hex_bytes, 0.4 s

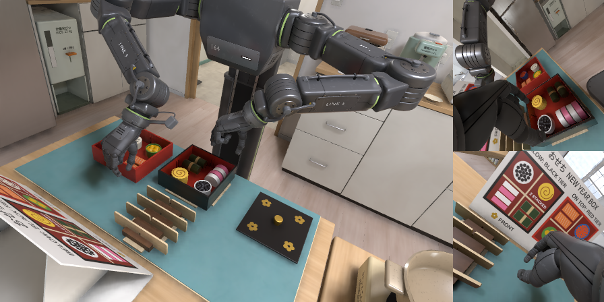R -176 450 483, 0 100 2, -57 2 -82, 7, tips 13 25 104, 13 53 106, 5 36 62, -9 34 55, -18 33 50. L 63 384 547, -1 100 0, 95 1 -32, 37, tips 13 -5 105, 12 -73 105, 5 -36 62, -8 -34 55, -18 -33 50. Base. Camera 1281, 10 59 80, 99 -17 0

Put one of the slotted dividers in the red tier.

B378D49457FC806712E9880080080080080080080080080080080080080080080073BAEC8FA8008005E48BE800800800800800800800800800800800800800800800800800800
